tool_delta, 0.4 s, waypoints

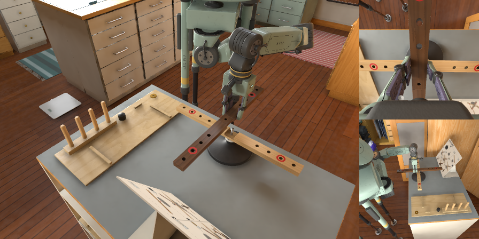R 171 543 633, -1 100 0, 76 0 -65, 35. Base. Camera 685, -2 67 74, 100 2 0

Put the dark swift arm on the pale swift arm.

R515523515500500499491 B500500500
